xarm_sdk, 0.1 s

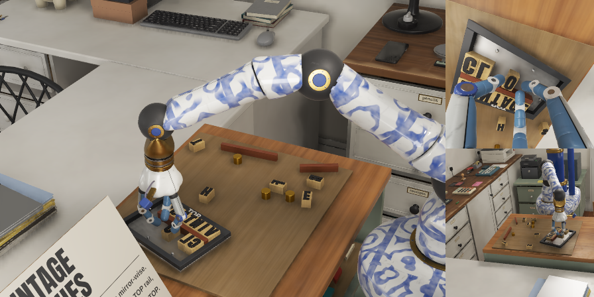R 623 208 60, 7 -2 -100, 96 -25 7, 24, tips 0 -37 147, 10 6 147, -10 6 147. Base. Camera -111 1139 988, 44 -72 -54, -87 -50 -5
arm.set_servo_cartesian([623.5, 208.5, 60.0, 175.9, -0.2, 75.2])
arm.set_gripper_position(145)
arm.move_thumb(0.0, -37.1, 146.6)
arm.move_index(10.0, 5.9, 146.9)
arm.move_middle(-9.9, 6.3, 146.9)
base.move(0.0, 0.0, 0.0)

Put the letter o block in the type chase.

arm.set_servo_cartesian([640.0, 202.4, 64.5, 174.8, 0.3, 75.2])
arm.set_gripper_position(144)
arm.move_thumb(0.0, -37.3, 145.9)
arm.move_index(9.9, 6.1, 146.9)
arm.move_middle(-9.8, 6.1, 146.9)
base.move(-0.1, -0.1, 0.0)
